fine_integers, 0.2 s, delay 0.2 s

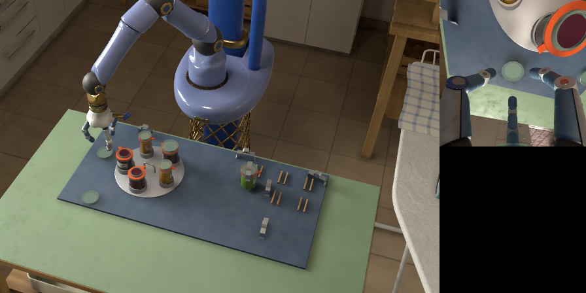R 456 -242 83, -1 1 -100, 97 -24 -1, 66, tips 0 -41 147, 35 20 147, -36 20 146. Base. Camera 1719 542 1537, -67 -20 -72, -31 95 3
45611,-24212,8312,-24642,-19296,-2,6574,0,-4109,14658,3542,2018,14656,-3551,2000,14624,0,0,0

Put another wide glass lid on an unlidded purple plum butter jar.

45733,-24628,4719,-24730,-19351,-16,6580,0,-4119,14657,3560,2035,14656,-3566,2001,14620,1,-9,0
